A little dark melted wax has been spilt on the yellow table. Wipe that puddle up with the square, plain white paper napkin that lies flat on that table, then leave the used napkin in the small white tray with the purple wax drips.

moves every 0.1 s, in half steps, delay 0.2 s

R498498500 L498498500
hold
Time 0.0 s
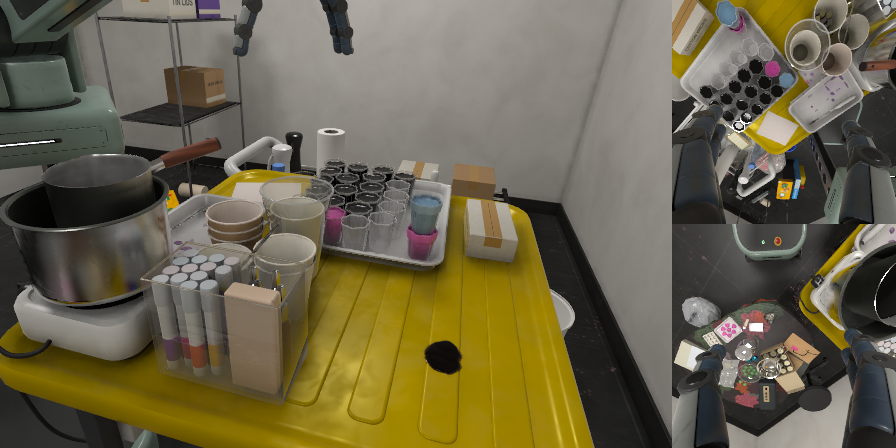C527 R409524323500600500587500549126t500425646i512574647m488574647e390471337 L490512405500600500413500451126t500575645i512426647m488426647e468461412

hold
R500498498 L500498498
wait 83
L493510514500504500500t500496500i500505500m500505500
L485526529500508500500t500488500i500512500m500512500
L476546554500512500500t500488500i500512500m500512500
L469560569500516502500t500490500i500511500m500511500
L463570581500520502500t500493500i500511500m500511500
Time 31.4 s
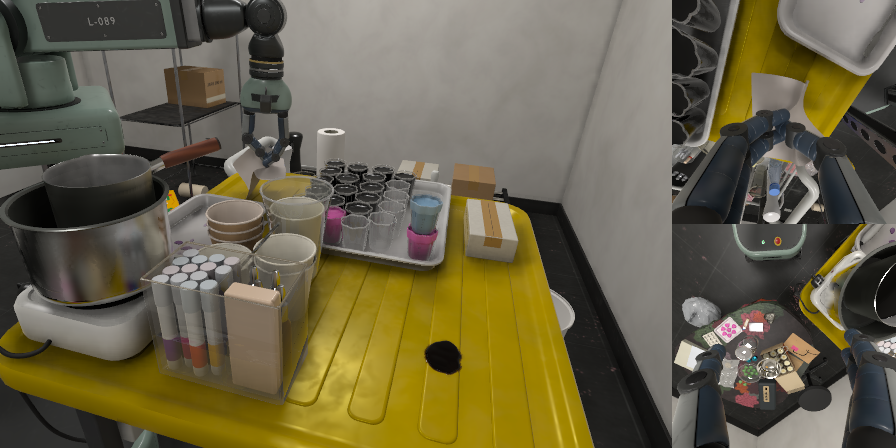C527 R409524323500600500587500549126t500425646i512574647m488574647e390471337 L472566446496600500400496492000t500499644i512498646m488499646e449506446

hold
hold
hold
hold
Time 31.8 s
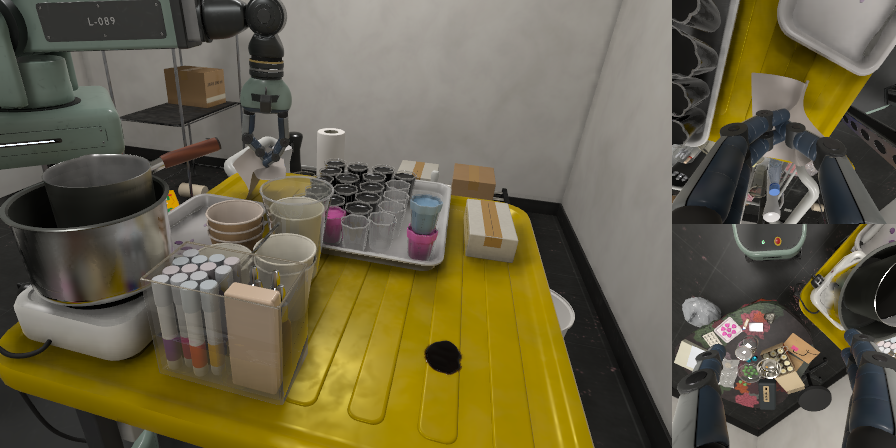C527 R409524323500600500587500549126t500425646i512574647m488574647e390471337 L472566446496600500400496492000t500499644i512498646m488499646e449506446

hold
hold
hold
hold
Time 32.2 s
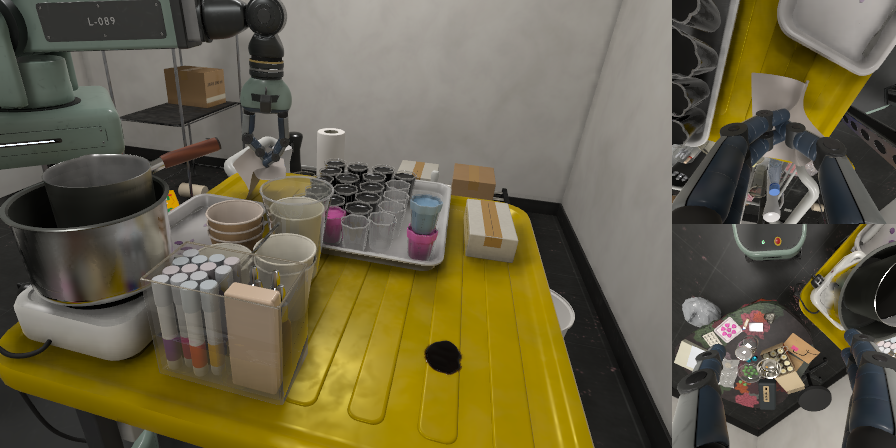C527 R409524323500600500587500549126t500425646i512574647m488574647e390471337 L472566446496600500400496492000t500499644i512498646m488499646e449506446

hold
hold
hold
hold
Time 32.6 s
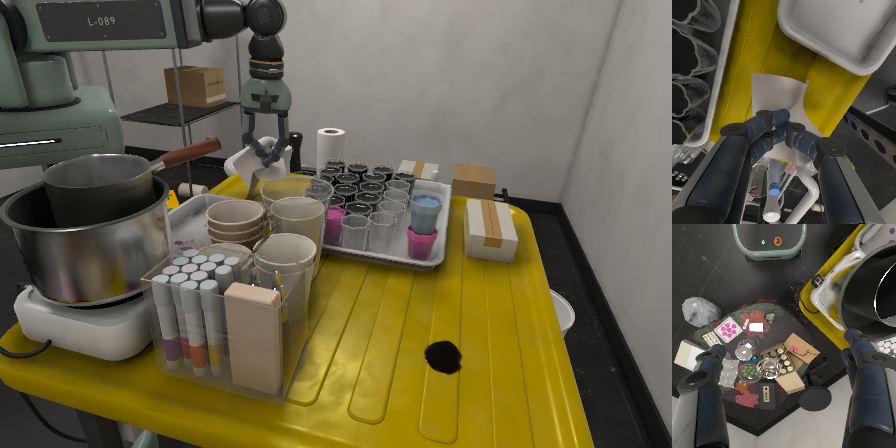C527 R409524323500600500587500549126t500425646i512574647m488574647e390471337 L472566446496600500400496492000t500499644i512498646m488499646e449506446

hold
hold
hold
hold
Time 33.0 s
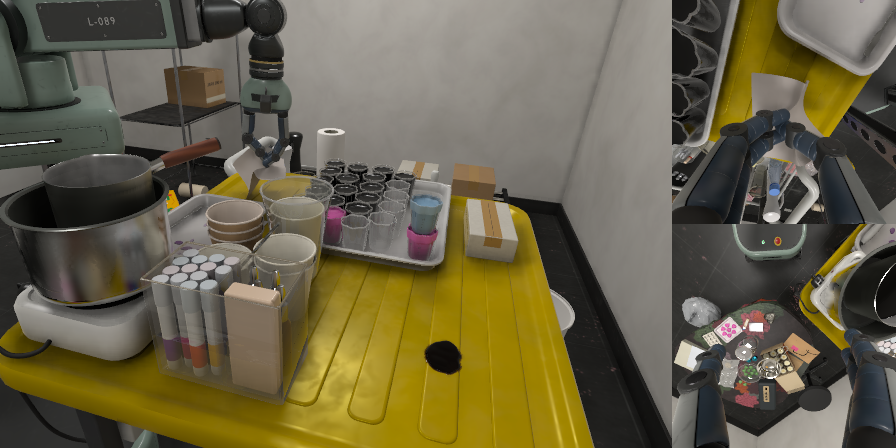C527 R409524323500600500587500549126t500425646i512574647m488574647e390471337 L472566446496600500400496492000t500499644i512498646m488499646e449506446

hold
hold
hold
hold
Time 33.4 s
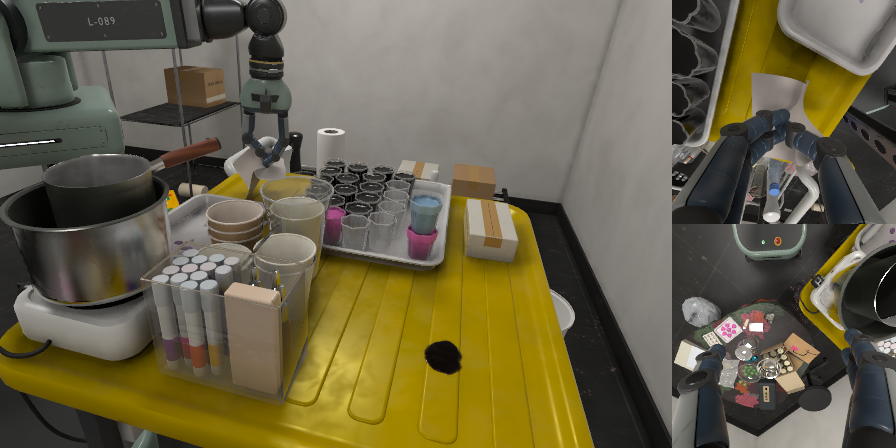C527 R409524323500600500587500549126t500425646i512574647m488574647e390471337 L472566446496600500400496492000t500499644i512498646m488499646e449506446

hold
hold
hold
hold
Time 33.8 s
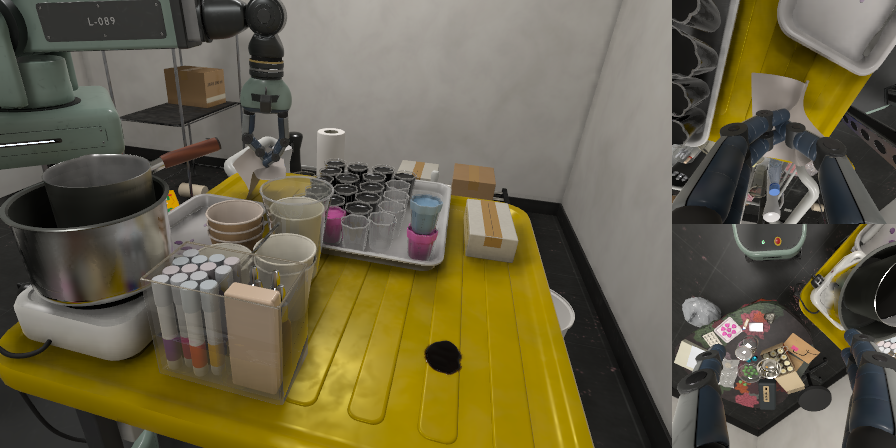C527 R409524323500600500587500549126t500425646i512574647m488574647e390471337 L472566446496600500400496492000t500499644i512498646m488499646e449506446

hold
hold
hold
hold
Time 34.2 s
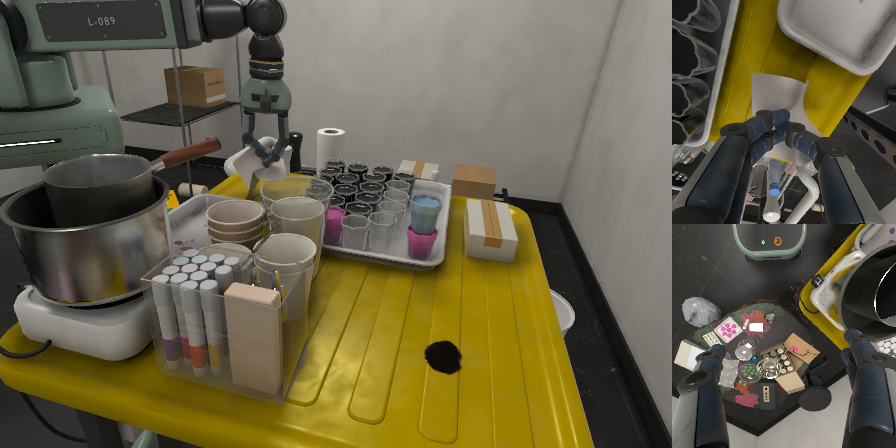C527 R409524323500600500587500549126t500425646i512574647m488574647e390471337 L472566446496600500400496492000t500499644i512498646m488499646e449506446

hold
hold
hold
hold
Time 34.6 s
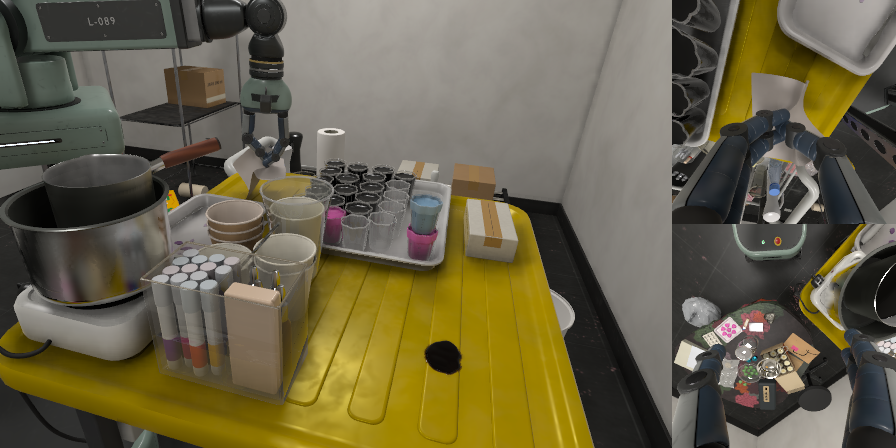C527 R409524323500600500587500549126t500425646i512574647m488574647e390471337 L472566446496600500400496492000t500499644i512498646m488499646e449506446

hold
hold
hold
hold
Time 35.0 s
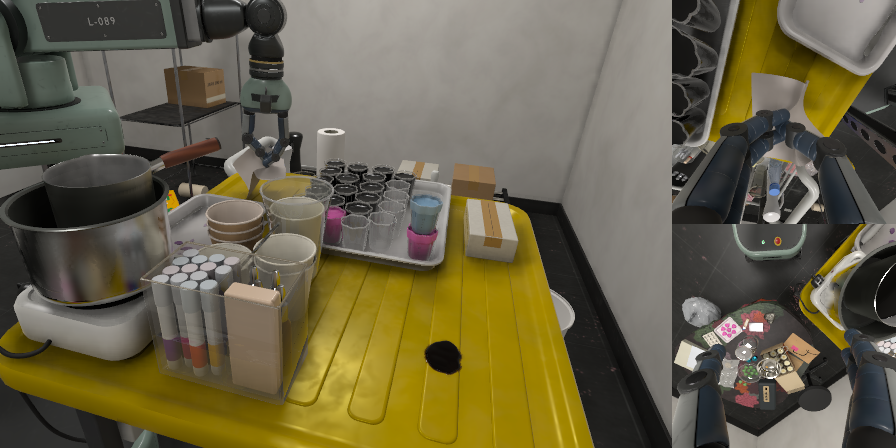C527 R409524323500600500587500549126t500425646i512574647m488574647e390471337 L472566446496600500400496492000t500499644i512498646m488499646e449506446

hold
hold
hold
hold
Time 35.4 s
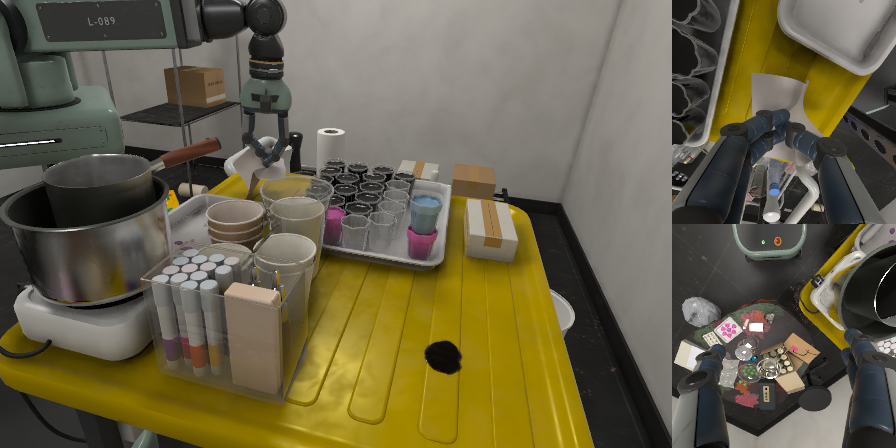C527 R409524323500600500587500549126t500425646i512574647m488574647e390471337 L472566446496600500400496492000t500499644i512498646m488499646e449506446

hold
hold
hold
hold
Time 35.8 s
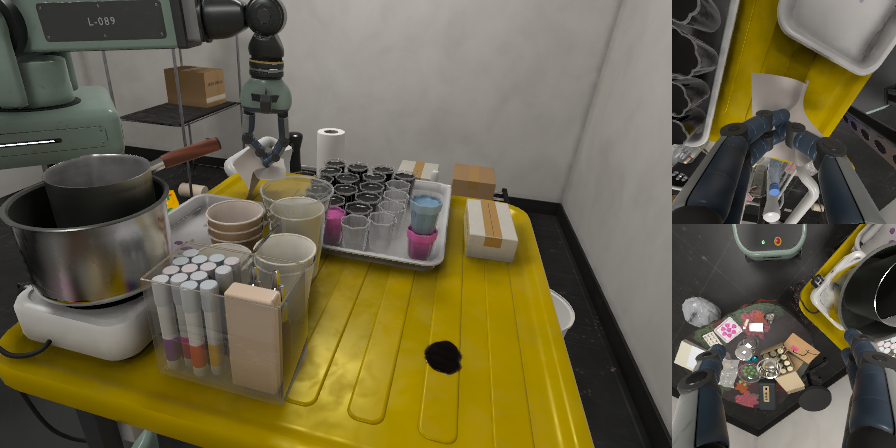C527 R409524323500600500587500549126t500425646i512574647m488574647e390471337 L472566446496600500400496492000t500499644i512498646m488499646e449506446

hold
hold
hold
hold
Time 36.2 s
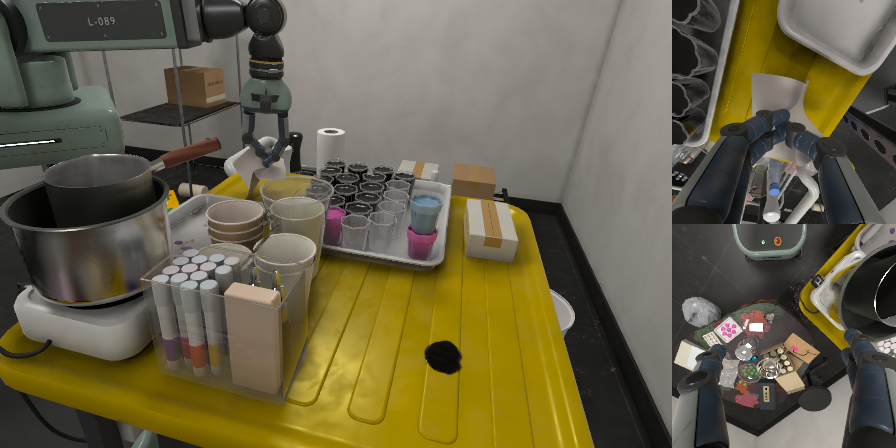C527 R409524323500600500587500549126t500425646i512574647m488574647e390471337 L472566446496600500400496492000t500499644i512498646m488499646e449506446

hold
hold
hold
hold
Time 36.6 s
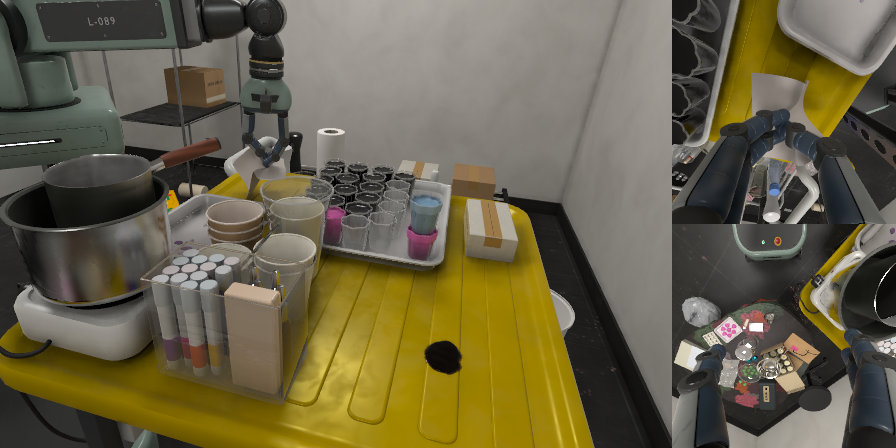C527 R409524323500600500587500549126t500425646i512574647m488574647e390471337 L472566446496600500400496492000t500499644i512498646m488499646e449506446

hold
hold
hold
hold
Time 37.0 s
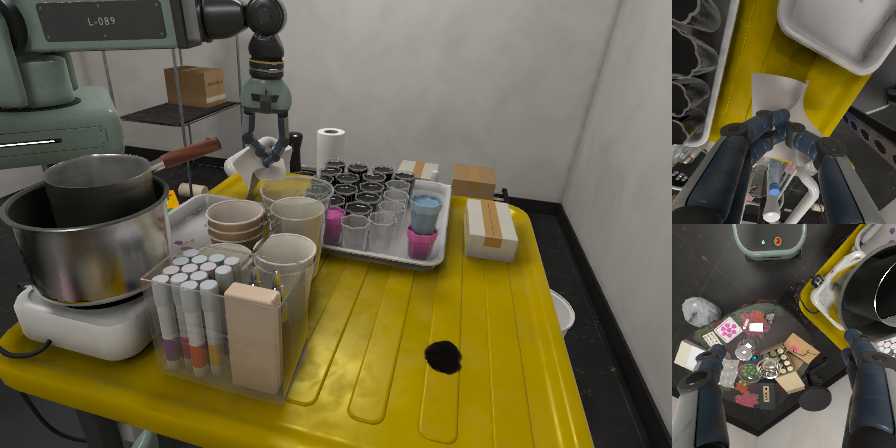C527 R409524323500600500587500549126t500425646i512574647m488574647e390471337 L472566446496600500400496492000t500499644i512498646m488499646e449506446

hold
hold
hold
hold
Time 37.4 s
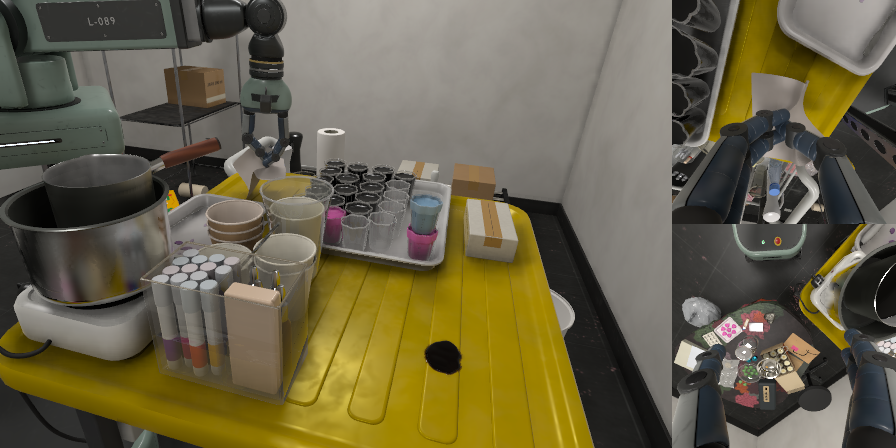C527 R409524323500600500587500549126t500425646i512574647m488574647e390471337 L472566446496600500400496492000t500499644i512498646m488499646e449506446

hold
hold
hold
hold
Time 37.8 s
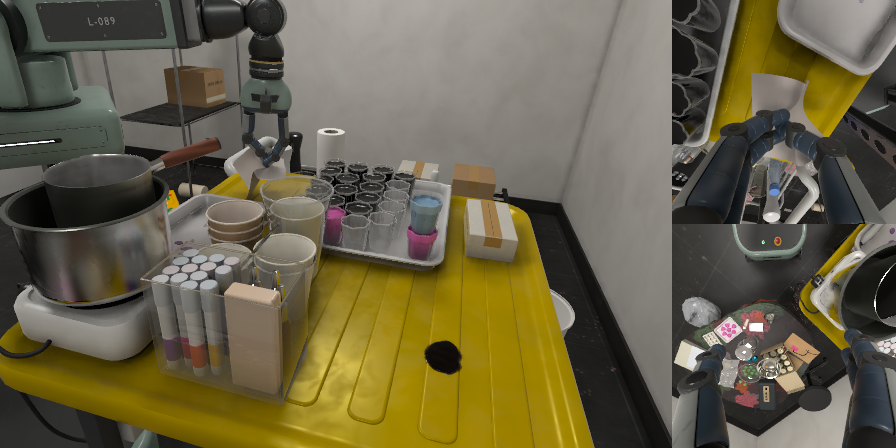C527 R409524323500600500587500549126t500425646i512574647m488574647e390471337 L472566446496600500400496492000t500499644i512498646m488499645e449506446

hold
hold
hold
hold
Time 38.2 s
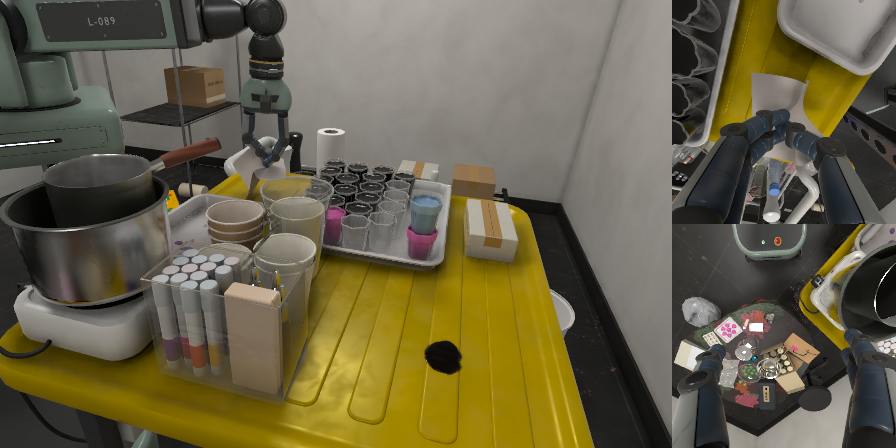C527 R409524323500600500587500549126t500425646i512574647m488574647e390471337 L472566446496600500400496492000t500499644i512498646m488499645e449506446

hold
hold
hold
hold
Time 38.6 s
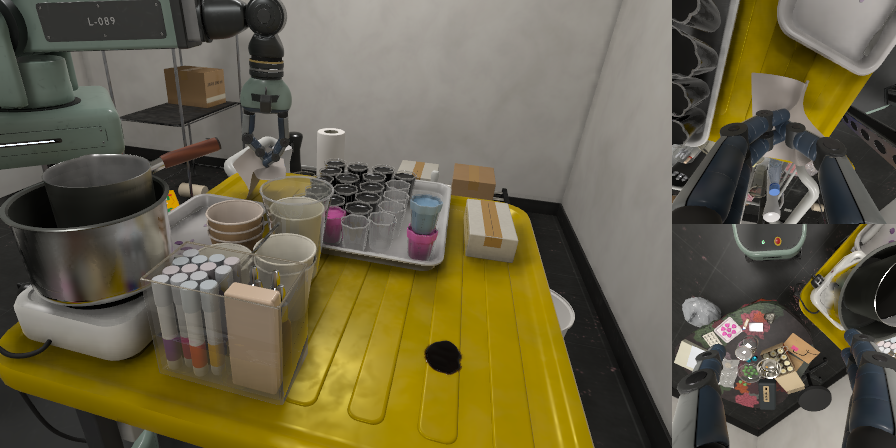C527 R409524323500600500587500549126t500425646i512574647m488574647e390471337 L472566446496600500400496492000t500499644i512498646m488499645e449506446

hold
hold
hold
hold
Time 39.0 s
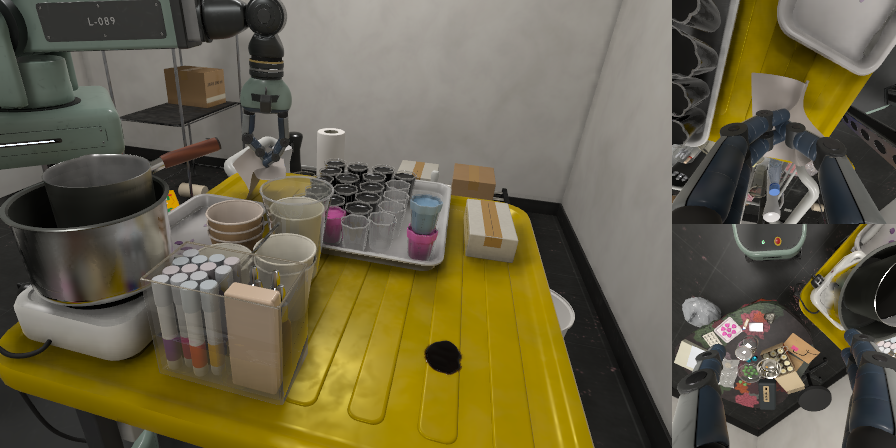C527 R409524323500600500587500549126t500425646i512574647m488574647e390471337 L472566446496600500400496492000t500499644i512498646m488499645e449506446

hold
hold
hold
hold
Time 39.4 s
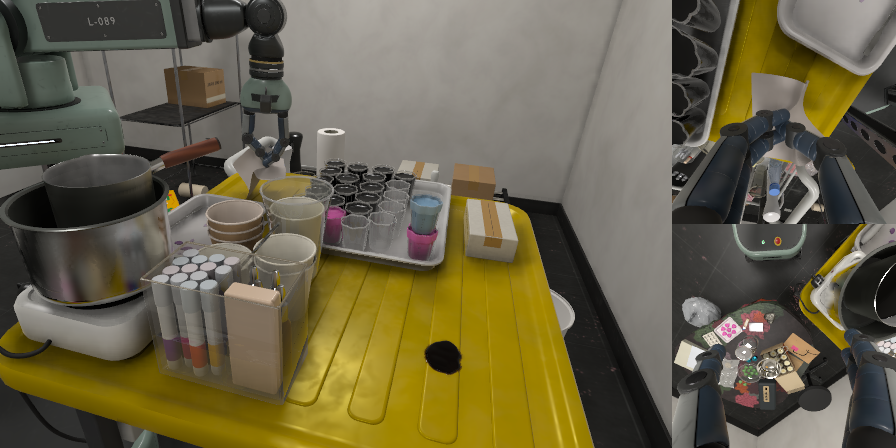C527 R409524323500600500587500549126t500425646i512574647m488574647e390471337 L472566446496600500400496492000t500499644i512498646m488499645e449506446

hold
hold
hold
hold
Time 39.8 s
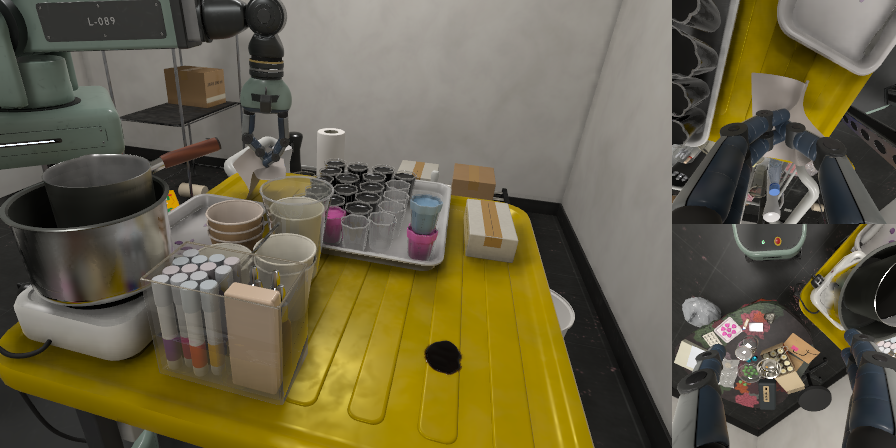C527 R409524323500600500587500549126t500425646i512574647m488574647e390471337 L472566446496600500400496492000t500499644i512498646m488499645e449506446

hold
hold
hold
hold
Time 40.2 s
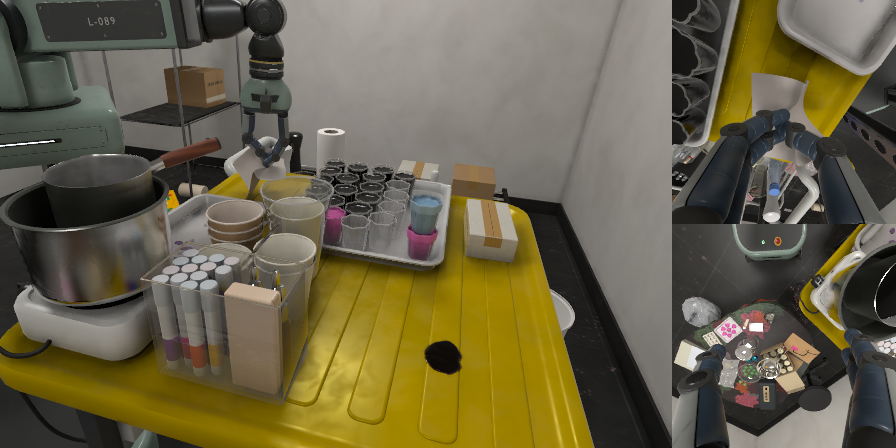C527 R409524323500600500587500549126t500425646i512574647m488574647e390471337 L472566446496600500400496492000t500499644i512498646m488499645e449506446

hold
hold
hold
hold
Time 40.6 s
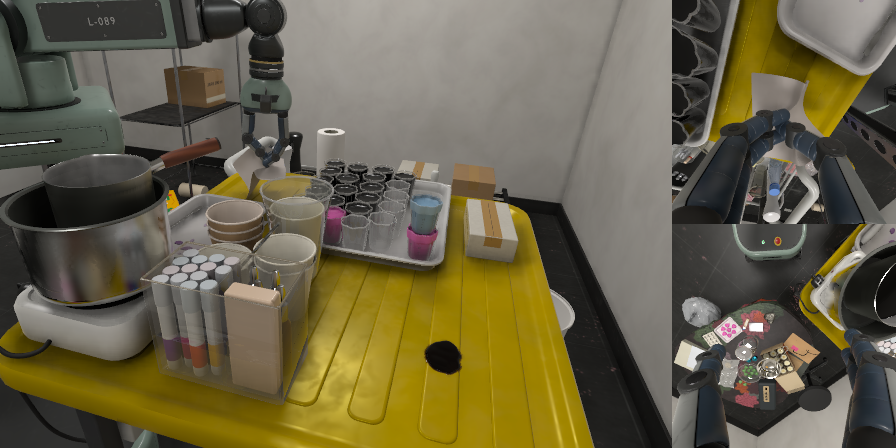C527 R409524323500600500587500549126t500425646i512574647m488574647e390471337 L472566446496600500400496492000t500499644i512498646m488499645e449506446

hold
hold
hold
hold
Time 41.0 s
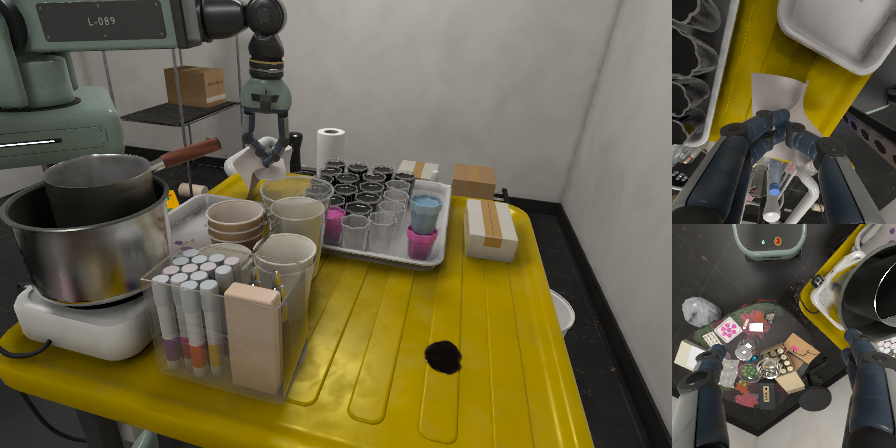C527 R409524323500600500587500549126t500425646i512574647m488574647e390471337 L472566446496600500400496492000t500499644i512498646m488499645e449506446

hold
hold
hold
hold
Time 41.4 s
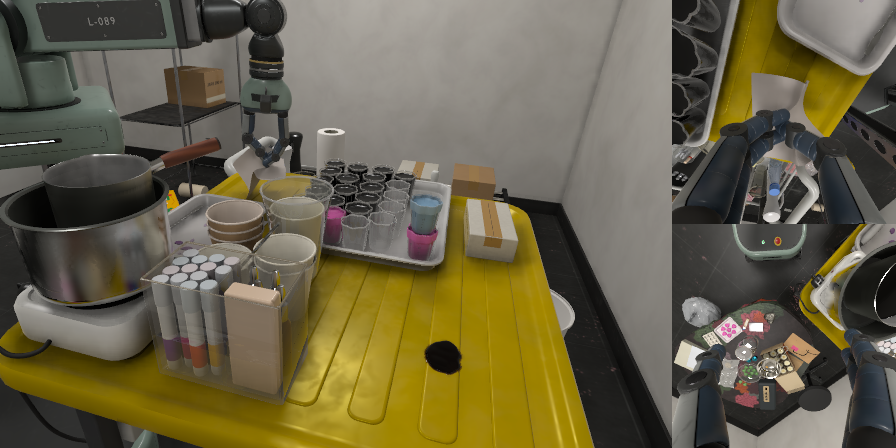C527 R409524323500600500587500549126t500425646i512574647m488574647e390471337 L472566446496600500400496492000t500499644i512498646m488499645e449506446

hold
hold
hold
hold
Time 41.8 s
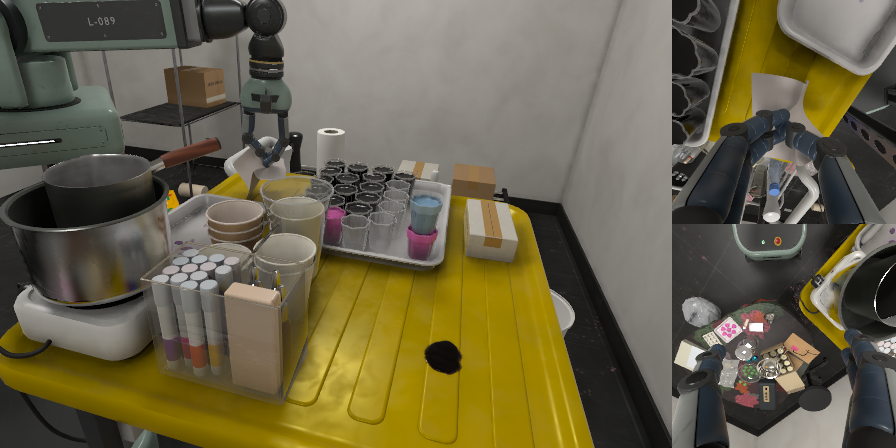C527 R409524323500600500587500549126t500425646i512574647m488574647e390471337 L472566446496600500400496492000t500499644i512498646m488499645e449506446

hold
hold
hold
hold
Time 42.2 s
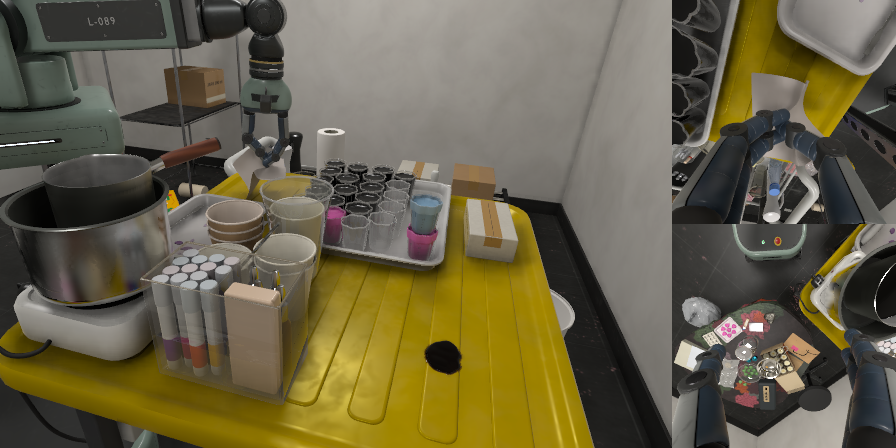C527 R409524323500600500587500549126t500425646i512574647m488574647e390471337 L472566446496600500400496492000t500499644i512498646m488499645e449506446

hold
hold
hold
hold
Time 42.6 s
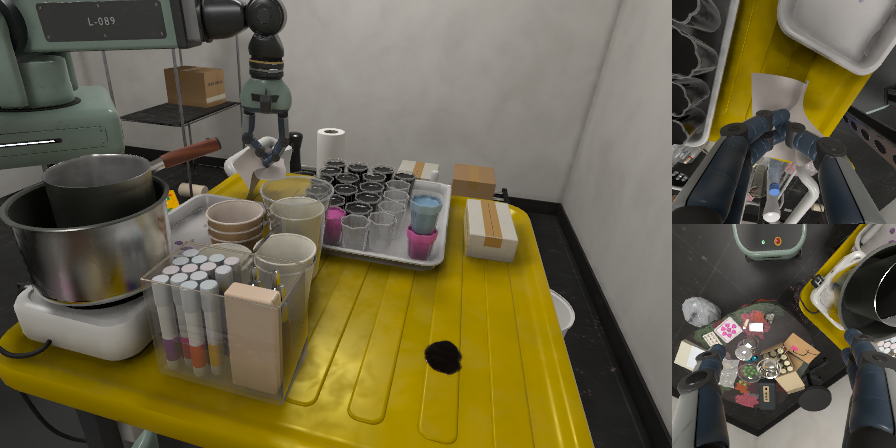C527 R409524323500600500587500549126t500425646i512574647m488574647e390471337 L472566446496600500400496492000t500499644i512498646m488499645e449506446

hold
hold
hold
hold
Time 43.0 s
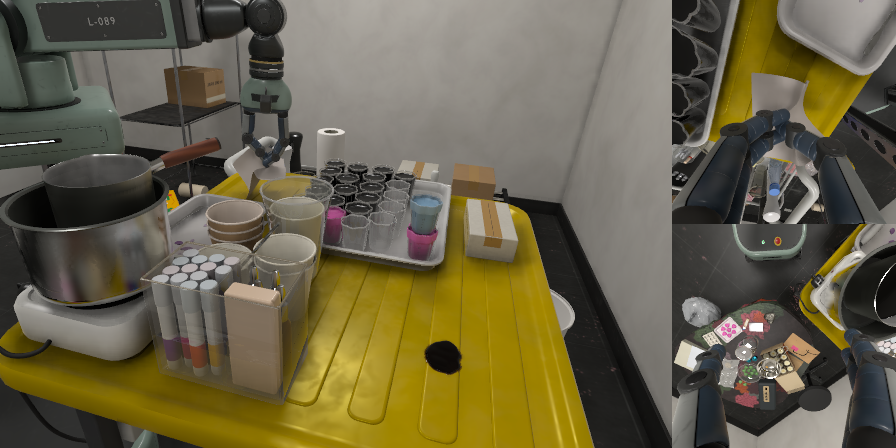C527 R409524323500600500587500549126t500425646i512574647m488574647e390471337 L472566446496600500400496492000t500499644i512498646m488499645e449506446

hold
hold
hold
L507482486500504498500
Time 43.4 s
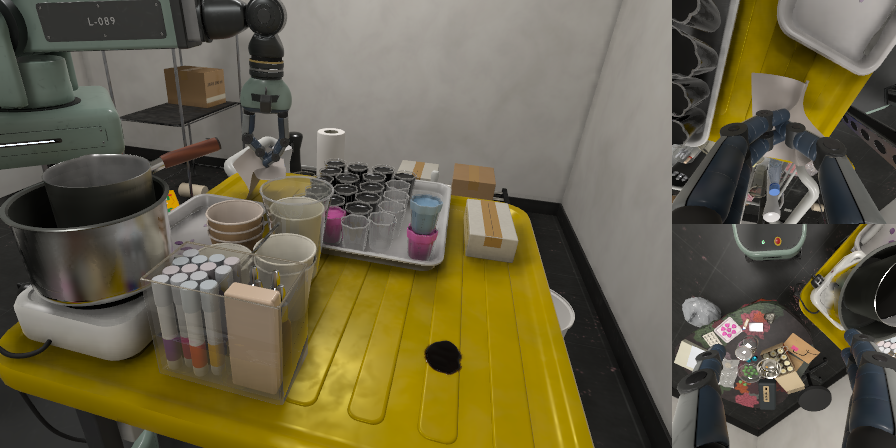C527 R409524323500600500587500549126t500425646i512574647m488574647e390471337 L472566446496600500400496492000t500499644i512498646m488499645e449506446

L515462473497508495500
L528436456494514491500
L538418444493518487500
L546408432491522485500
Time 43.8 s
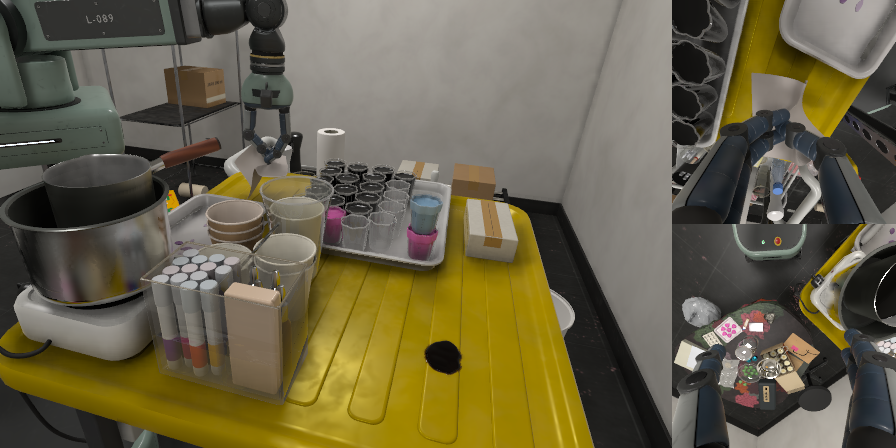C527 R409524323500600500587500549126t500425646i512574647m488574647e390471337 L473562443497600499400497495000t500499644i512498646m488499645e450504445

L550404423491524485500
L556412413489526484500
L560422404488526482500
L563438398488528480500
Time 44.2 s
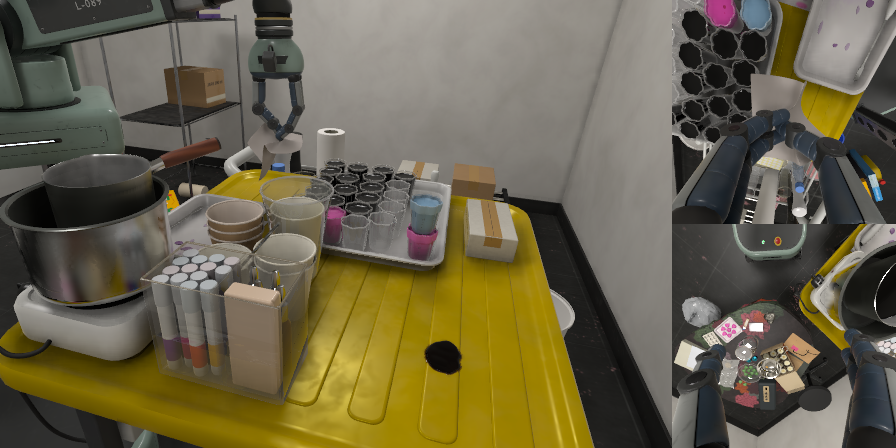C527 R409524323500600500587500549126t500425646i512574647m488574647e390471337 L483545430506600493401507510000t500499644i512498646m488499645e455490437

L566452391488528480500
L567470387486530480500
L569482384486530480500
L569492384486530480500
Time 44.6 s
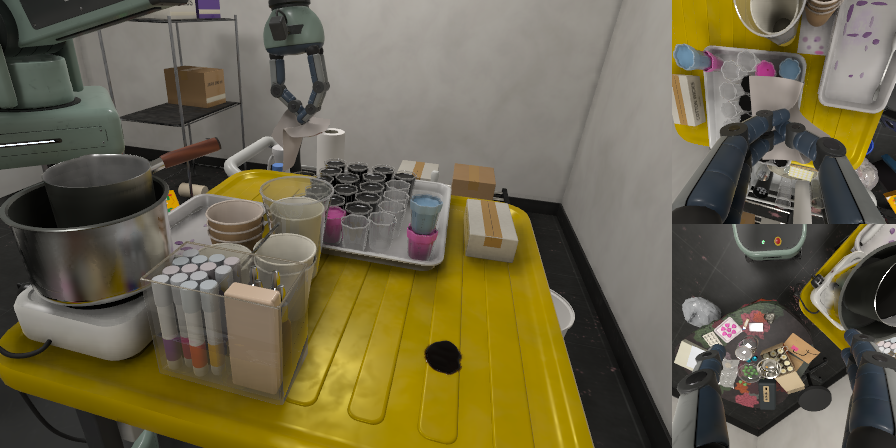C527 R409524323500600500587500549126t500425646i512574647m488574647e390471337 L493537414514598486404517523000t500499644i512498645m488500645e460484429

L571496384488528480500
L571498384488528480500
L570500382486528480500
L569506384486528480500
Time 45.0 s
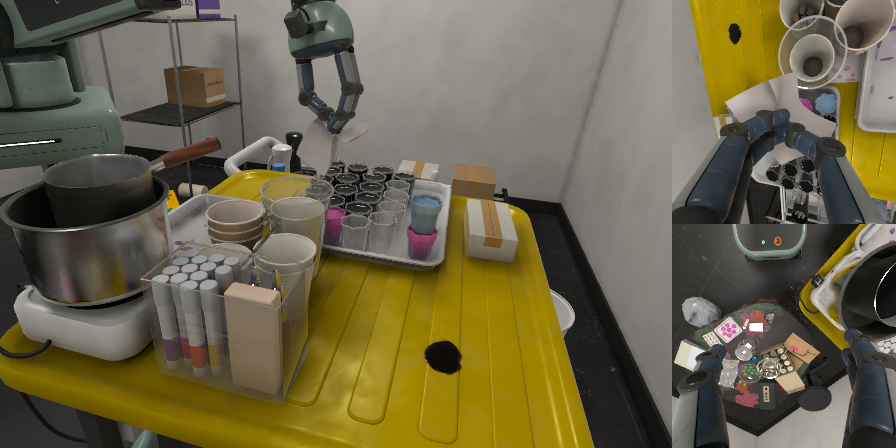C527 R409524323500600500587500549126t500425646i512574647m488574647e390471337 L505535394521595476412529538000t500498644i512498645m488500645e468484417

L567512387486528480500
L562526390488528480500
L559538395488528480500
L552554404488526482500t500507502i500498501m500495502
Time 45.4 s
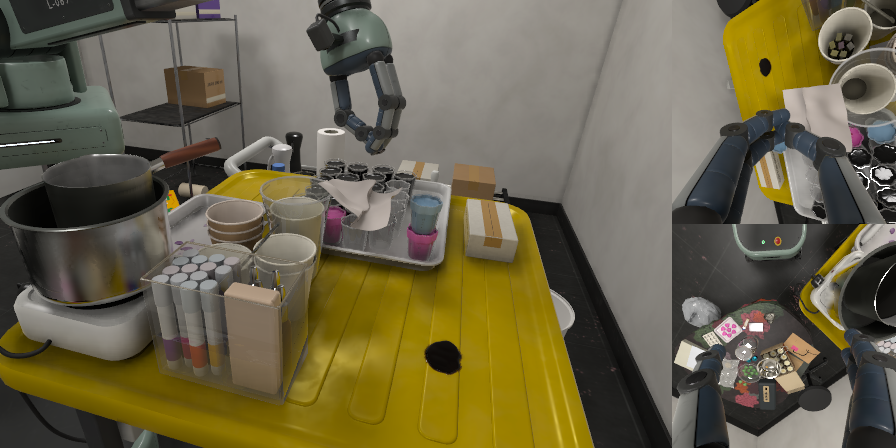C527 R409524323500600500587500549126t500425646i512574647m488574647e390471337 L517537374526590465423542549000t500498644i512498645m488501645e477486406

L548566413489524484500
L540578423491522485500i500498501
L533586430491520485500t500502500i500501500m500499500
L528590437491518485500t500500499i500502499
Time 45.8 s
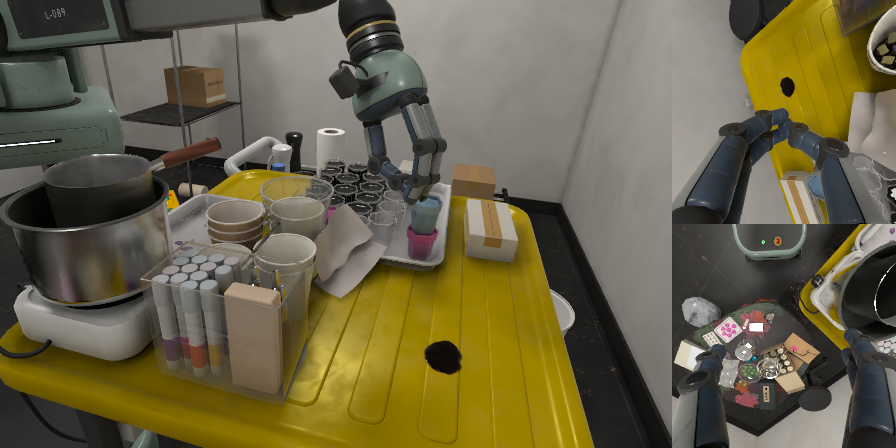C527 R409524323500600500587500549126t500425646i512574647m488574647e390471337 L526546357528585455436552557000t500502645i512497646m488498646e485495396

L525592442491516487500i500501499
L524590444492516489500t500501500m500498501
L522584449494516489500t500502500i500499500m500497501
L518568458494512491500
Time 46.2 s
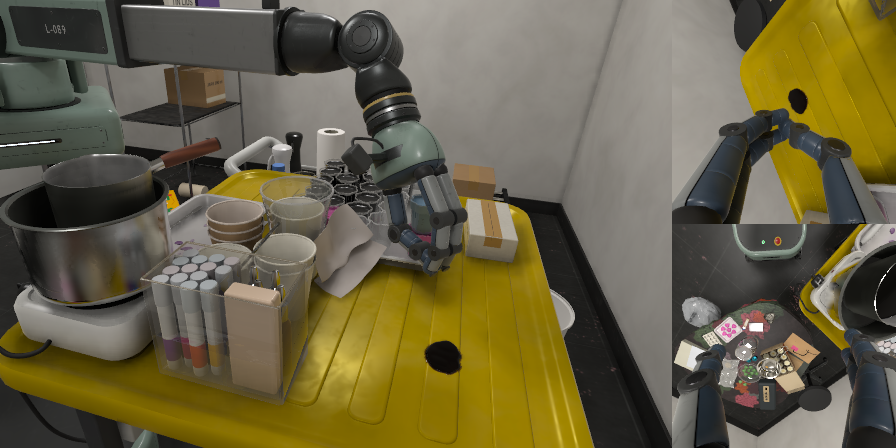C527 R409524323500600500587500549126t500425646i512574647m488574647e390471337 L531561346529580448447559561000t500502644i512497646m488499645e490510389

L512550469496508493500
L505528483497504496500
Lt500502500
Lm500496501
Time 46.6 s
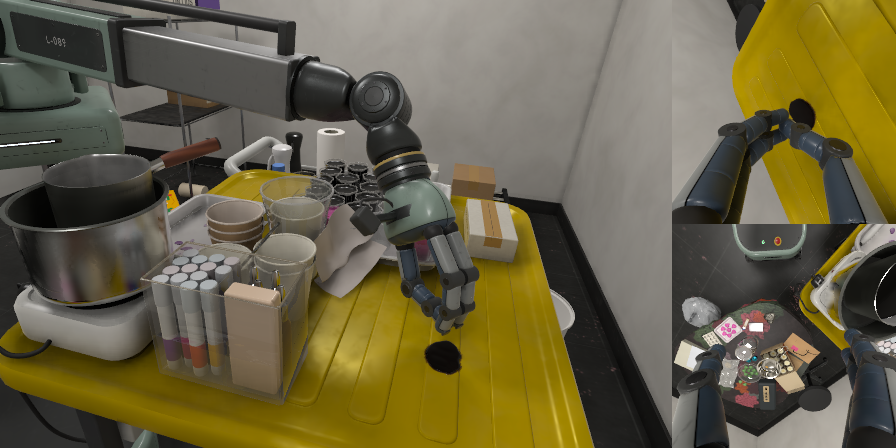C527 R409524323500600500587500549126t500425646i512574647m488574647e390471337 L535573339529577443454563562000t500503643i512497646m488499645e494523385

hold
Lt500502500
Lt500503500
Lm500495502
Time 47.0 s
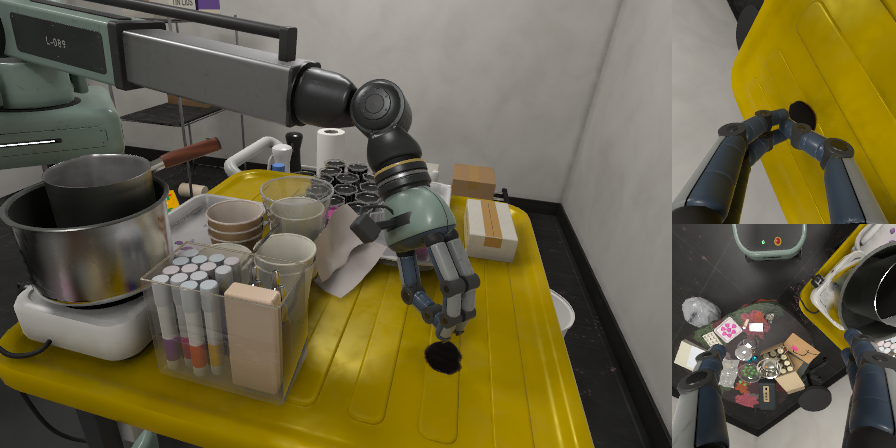C527 R409524323500600500587500549126t500425646i512574647m488574647e390471337 L535574338529577443454564562000t500503643i512497645m488499645e494524384

hold
Lt500503501i500498501
hold
hold
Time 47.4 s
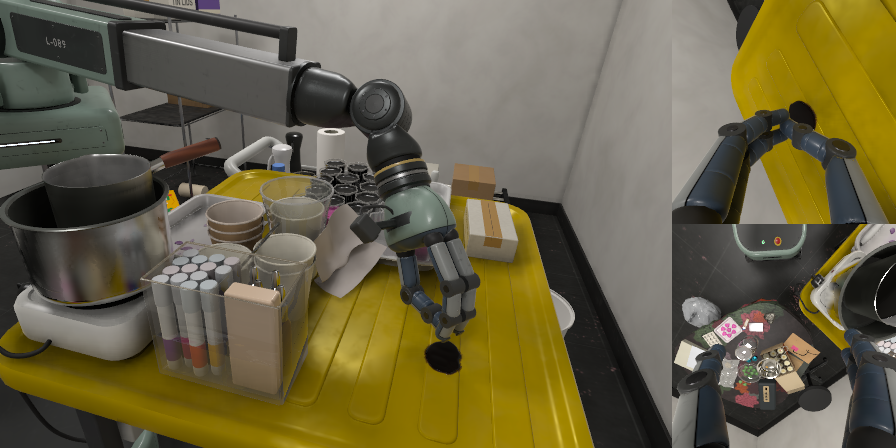C527 R409524323500600500587500549126t500425646i512574647m488574647e390471337 L535574338529577443454564562000t500504642i512497645m488499645e494524384

hold
Lt500495497i500504498m500505498
Lt500485491i500512493m500513493
Lt500479486i500518490m500519489
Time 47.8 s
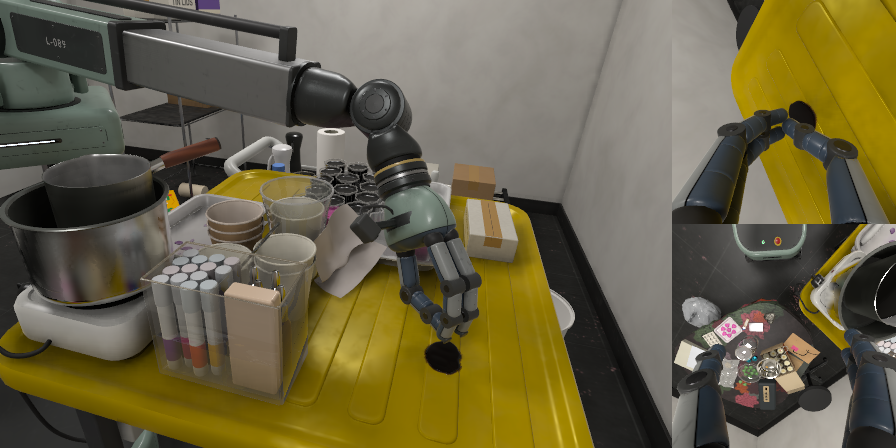C527 R409524323500600500587500549126t500425646i512574647m488574647e390471337 L535574338529577443454564562000t500506643i512496646m488494646e494524384

Lt500487492i500511494m500512494
Lt500495497i500505498m500505498
Lt500502501i500500501m500500501
Lt500506503i500496502m500497502
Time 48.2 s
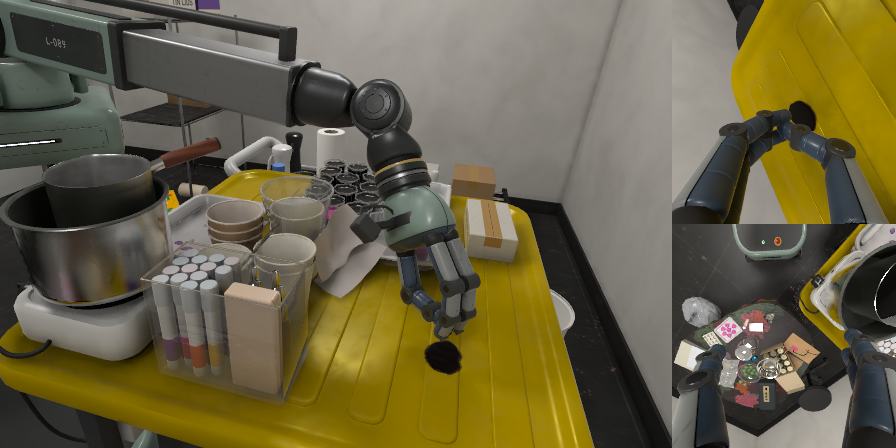C527 R409524323500600500587500549126t500425646i512574647m488574647e390471337 L535574338529577443454564562000t500501640i512499644m488499644e494524384

Lm500497501
hold
hold
Lt500496498i500504498m500504498
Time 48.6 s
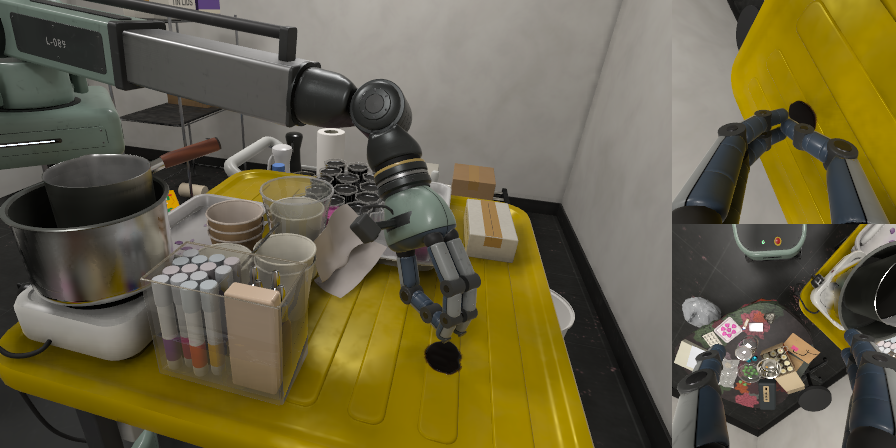C527 R409524323500600500587500549126t500425646i512574647m488574647e390471337 L535574338529577443454564562000t500506642i512496646m488496646e494524384

Lt500485492i500512494m500512494
Lt500477486i500519490m500519490
Lt500482489i500515492m500515492
Lt500490495i500509496m500509496
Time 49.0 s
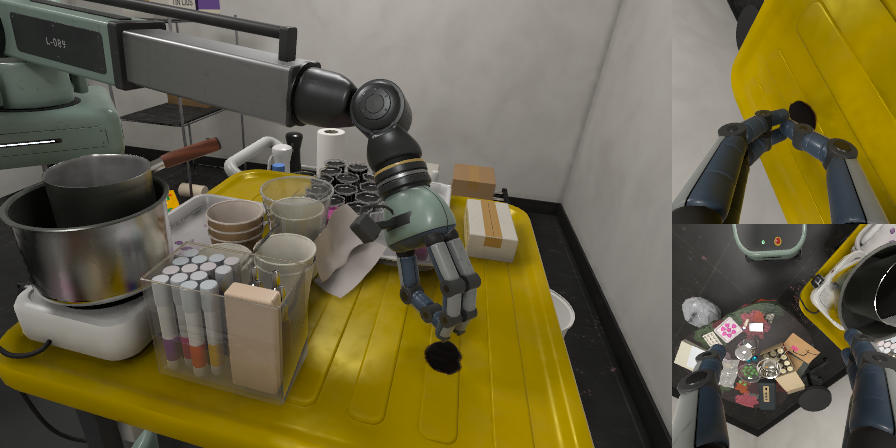C527 R409524323500600500587500549126t500425646i512574647m488574647e390471337 L535574338529577443454564562000t500503641i512498645m488498645e494524384

Lt500497499i500503499m500503499
Lt500503502i500498501m500498501
Lt500505502i500497501m500497501
Li500497501
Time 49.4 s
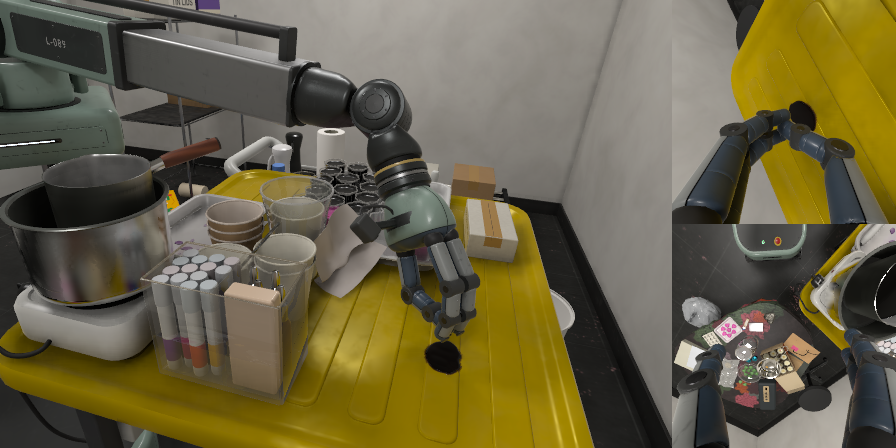C527 R409524323500600500587500549126t500425646i512574647m488574647e390471337 L535574338529577443454564562000t500502641i512498645m488498645e494524384

hold
hold
hold
hold
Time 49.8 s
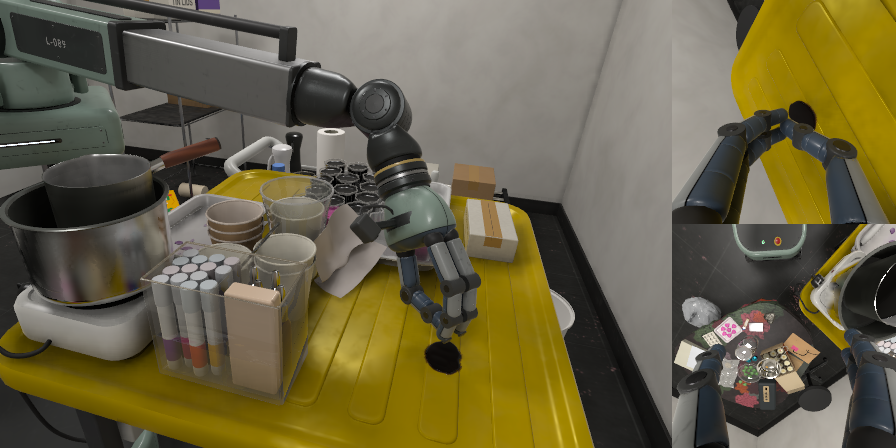C527 R409524323500600500587500549126t500425646i512574647m488574647e390471337 L535574338529577443454564562000t500505642i512496646m488496646e494524384

Li500501500
hold
Lt500491495i500508496m500508496
Lt500482489i500515491m500515492
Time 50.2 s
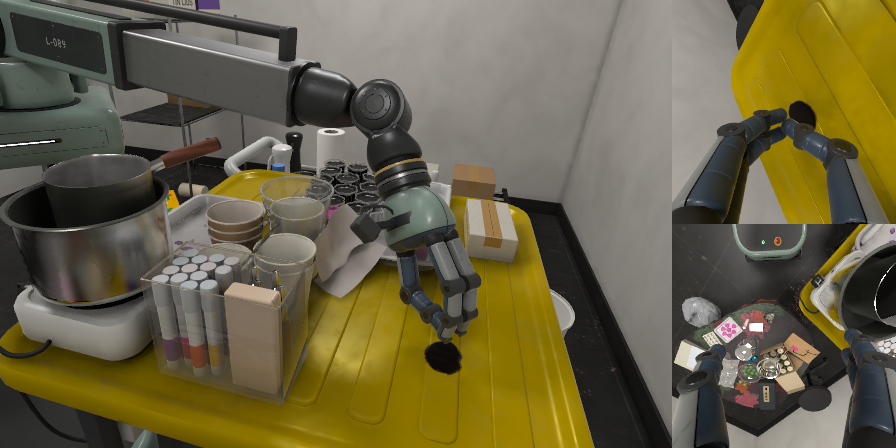C527 R409524323500600500587500549126t500425646i512574647m488574647e390471337 L535574338529577443454564562000t500506642i512495646m488496646e494524384

Lt500481489i500516491m500516492
Lt500489495i500509496m500509496
Lt500497499i500504499m500504499
Lt500503502i500499501m500499501
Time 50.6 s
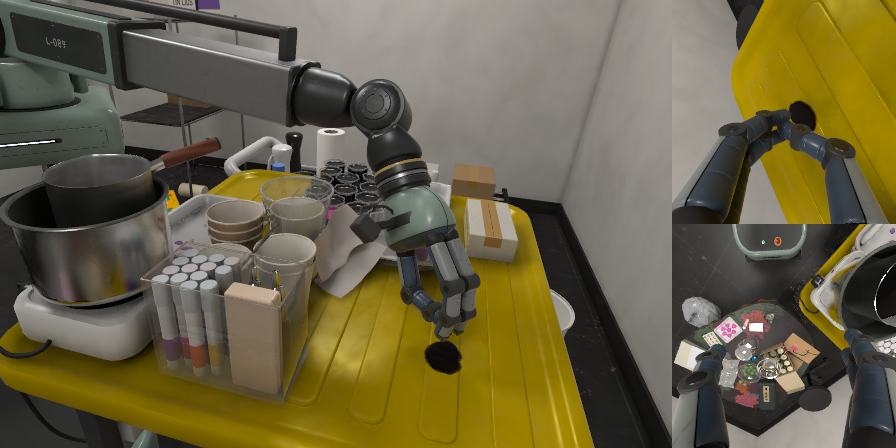C527 R409524323500600500587500549126t500425646i512574647m488574647e390471337 L535574338529577443454564562000t500501640i512499644m488499645e494524384

Lt500505502i500498501m500497501
Li500498501
hold
hold
